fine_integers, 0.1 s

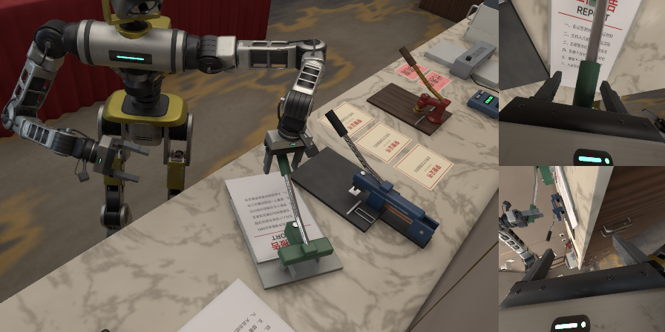R 299 42 928, 2 95 -30, 0 -30 -95, 110. L 368 436 1030, -2 -1 -100, 30 -96 0, 73. Camera 1113 238 1742, -72 11 -69, 3 99 13
29918,4157,92805,-18741,128,-133,11000,36759,43553,103005,30986,4698,-373,7255

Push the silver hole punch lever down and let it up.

29870,4137,92823,-18724,118,-136,11000,36817,43516,108062,31016,4728,-388,9808
